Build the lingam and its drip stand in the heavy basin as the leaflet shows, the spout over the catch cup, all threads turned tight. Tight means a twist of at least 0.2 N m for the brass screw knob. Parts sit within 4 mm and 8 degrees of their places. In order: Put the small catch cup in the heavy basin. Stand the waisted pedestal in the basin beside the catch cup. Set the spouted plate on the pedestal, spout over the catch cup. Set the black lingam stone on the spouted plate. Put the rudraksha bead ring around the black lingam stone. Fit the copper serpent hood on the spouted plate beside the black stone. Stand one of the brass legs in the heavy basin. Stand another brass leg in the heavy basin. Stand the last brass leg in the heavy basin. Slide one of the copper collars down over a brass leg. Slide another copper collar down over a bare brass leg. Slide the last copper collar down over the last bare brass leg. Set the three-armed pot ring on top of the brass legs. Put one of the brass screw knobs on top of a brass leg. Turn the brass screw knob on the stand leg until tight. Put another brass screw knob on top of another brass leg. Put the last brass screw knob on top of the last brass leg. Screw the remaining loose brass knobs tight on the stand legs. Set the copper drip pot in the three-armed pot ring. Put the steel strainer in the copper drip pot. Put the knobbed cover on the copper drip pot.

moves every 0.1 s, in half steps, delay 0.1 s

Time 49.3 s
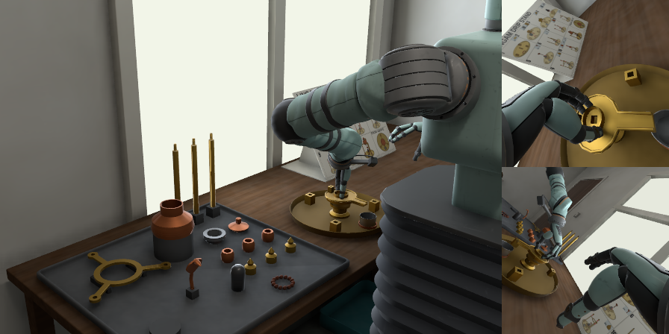C521 R612636643438578488424437485081t513490603i520589604m505590605e679617586 L562655608500600500493500400031t512484605i521441605m505440606e522582528

hold
L500496496
hold
hold
L498496497
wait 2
L501498497
hold
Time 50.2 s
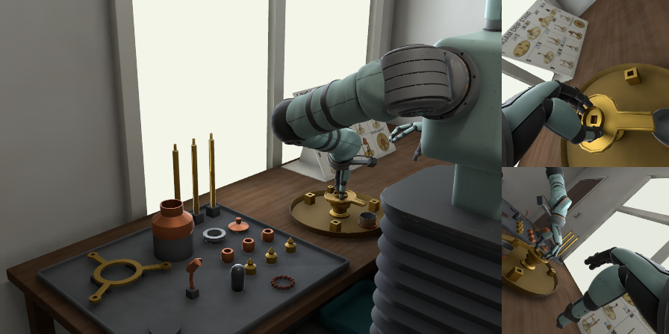C521 R612636643438578488424437485081t513490603i520589604m505590605e679617586 L562655608500600500493500400031t512484605i521441605m505440606e522582528

L502500496
L502502496
L501504497
L501506497i497513497m501513495
L501504497
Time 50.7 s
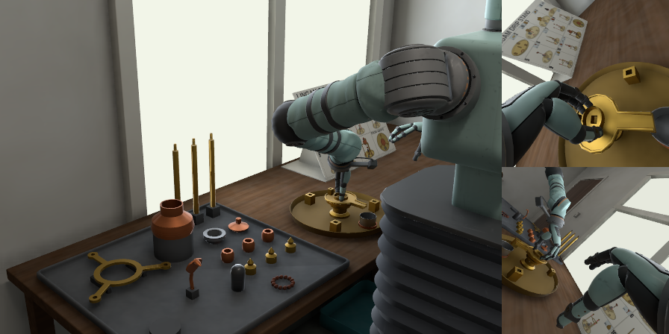C521 R612636643438578488424437485081t513490603i520589604m505590605e679617586 L562657608500600500493500400031t512484605i521441605m505440605e522583528

L501502497
hold
hold
hold
L501496497t501487498i499507499m500507498
Lt501500500i500501500m500501500
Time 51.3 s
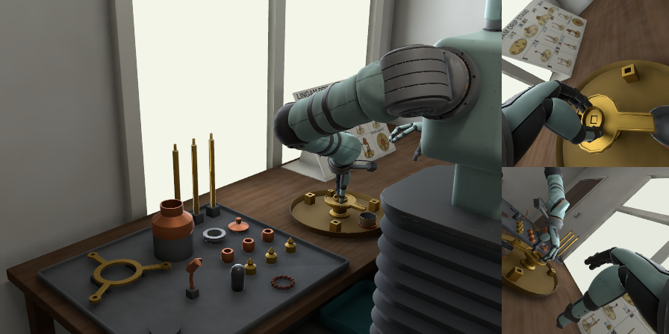C521 R612636643438578488424437485081t513490603i520589604m505590605e679617586 L562658608500600500493500400032t512484605i519440606m506440605e523584528

Lt500501500i500499500m500499500
Lt500501500i500498500m500498500
Lt500501500i500498500m500498500
Lt500502500i500497500m500498500
Lt500505500i500494500m500494500
Lt500503500
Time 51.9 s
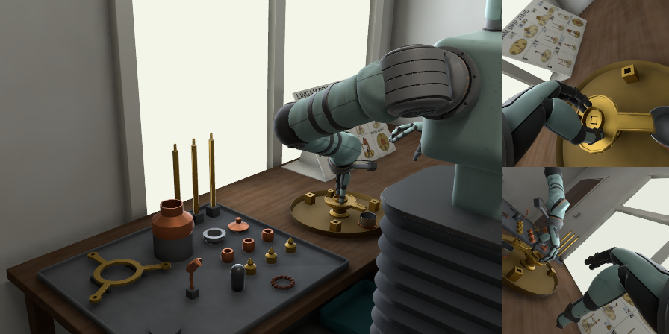C521 R612636643438578488424437485081t513490603i520589604m505590605e679617586 L562658608500600500493500400039t512488605i520436606m506436606e523584528

Lm499497500
hold
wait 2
L500482496t501499500
L496466493t501502500i500497500m500498500e484476501
L489452479500494500500e468470492
